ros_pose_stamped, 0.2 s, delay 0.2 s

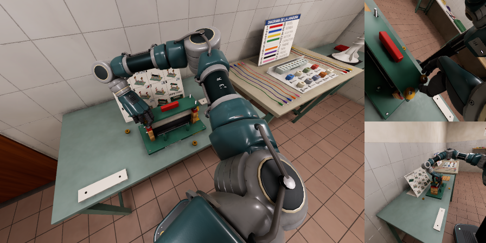R 468 -167 193, 0 0 -100, -99 -16 0, 31, tips 15 24 124, 23 70 126, 6 70 125, -10 40 66, -21 39 60. Base. Head -43 52. Camera 110 -55 608, 45 -42 -79, -68 -73 0
pose: {position: {x: 0.4676, y: -0.1674, z: 0.1933}, orientation: {x: -0.762, y: 0.648, z: 0.000, w: 0.001}}
gripper: {position: 0.0314}
thumb: {thumb_x: 0.0148, thumb_y: 0.0236, thumb_z: 0.1241}
index: {index_x: 0.0234, index_y: 0.0701, index_z: 0.1256}
middle: {middle_x: 0.0061, middle_y: 0.0700, middle_z: 0.1253}
ring: {ring_x: -0.0099, ring_y: 0.0402, ring_z: 0.0659}
little: {little_x: -0.0212, little_y: 0.0389, little_z: 0.0595}
base: {forward: 0.0000, left: 0.0000, turn_left: 0.000}
head: {pan: -0.751, tilt: 0.900}

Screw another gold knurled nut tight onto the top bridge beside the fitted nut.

pose: {position: {x: 0.4677, y: -0.1676, z: 0.1936}, orientation: {x: -0.887, y: 0.461, z: -0.001, w: -0.001}}
thumb: {thumb_x: 0.0148, thumb_y: 0.0241, thumb_z: 0.1242}
middle: {middle_x: 0.0060, middle_y: 0.0693, middle_z: 0.1251}
ring: {ring_x: -0.0100, ring_y: 0.0400, ring_z: 0.0651}
little: {little_x: -0.0215, little_y: 0.0389, little_z: 0.0591}
base: {forward: 0.0000, left: 0.0001, turn_left: 0.000}
